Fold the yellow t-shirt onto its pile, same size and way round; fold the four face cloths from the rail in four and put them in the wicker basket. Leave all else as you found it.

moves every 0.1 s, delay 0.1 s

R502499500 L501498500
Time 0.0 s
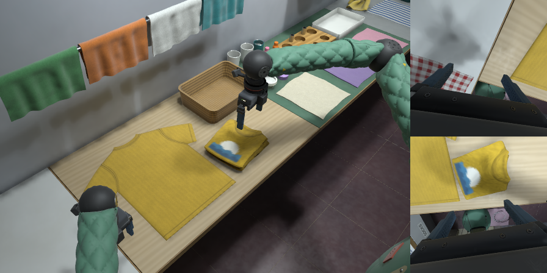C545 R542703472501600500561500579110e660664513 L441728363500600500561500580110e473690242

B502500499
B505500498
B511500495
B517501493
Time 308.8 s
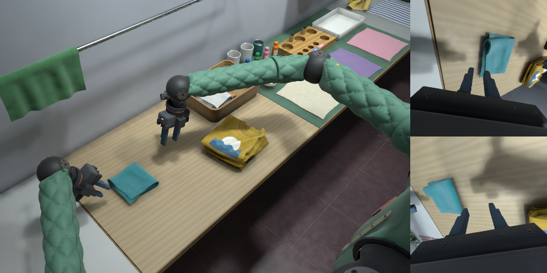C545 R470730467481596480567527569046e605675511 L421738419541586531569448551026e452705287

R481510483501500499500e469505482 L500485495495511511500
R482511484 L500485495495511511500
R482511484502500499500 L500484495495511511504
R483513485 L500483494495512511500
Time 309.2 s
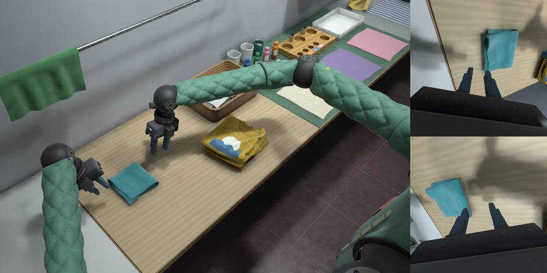C545 R461735460482597481567526569046e595676505 L421733417532593520582463543030e450699289

R482513485502500499500 L500482496495512511500
R484514486 L500482496495511511500
R485514486501500499500 L500481496495511511503
R487513489501501499500 L501482496495511510500
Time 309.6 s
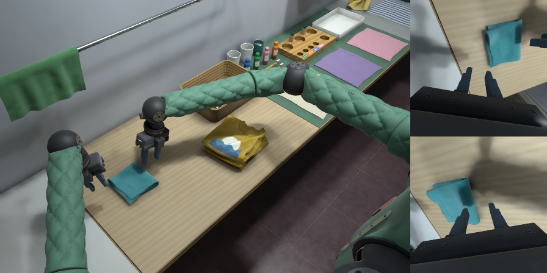C545 R453742454484597483568523570046e585679499 L420726415519598509593479530033e449694291

R490510490502500499500 L501484497496509508500
R493508494e484504486 L501488498497506506500
R496504495 L501491499498504504500
R499501499
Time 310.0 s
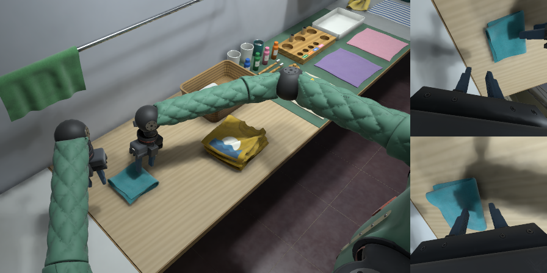C545 R449747450486598485568520570046e579681494 L420721414509600502598490520033e448690292

hold
hold
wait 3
R502498500 L502497500
R503498501
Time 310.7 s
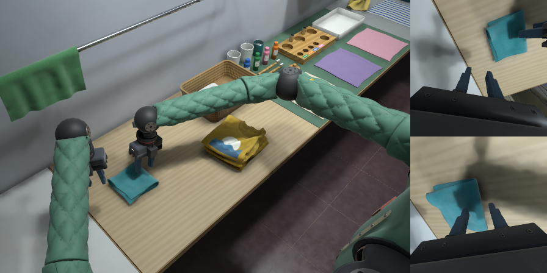C545 R449747450486598485568520570046e579680493 L420720414509600501598491519033e448689293

hold
hold
hold
R501499499
R501501499
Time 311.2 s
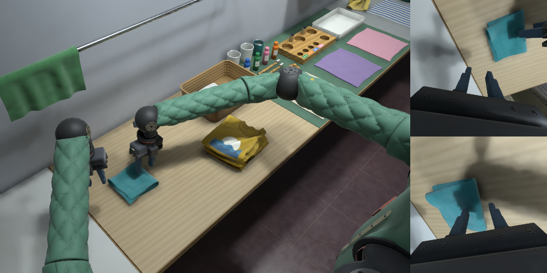C545 R449747451486598485568520570046e579680494 L420720414509600501598491519033e448689293

R501503499
R501504500
R501505499
R502505499500501500500
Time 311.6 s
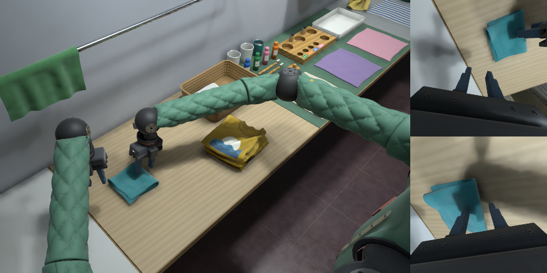C545 R449749450486598485568520570046e579681493 L420720414509600501598491519033e448689293

R502505499
R501504499
R501505499
R501504499
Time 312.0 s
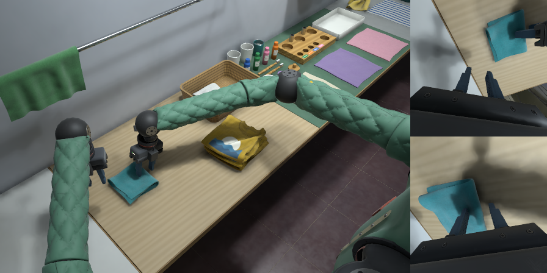C545 R449752450486598485569520570046e579683493 L420720414509600501598491519033e448689293

R501504499
R501502499
hold
R501500499500500500497
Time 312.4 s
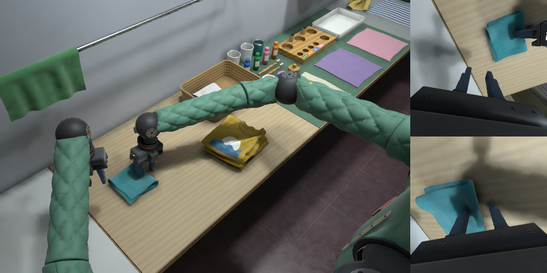C545 R449753450486598485569521570046e579684493 L420720414509600501598491519033e448689293

R501500498499500501500
R500500498498500502493
R500500498498500502500
R500500498498500502496
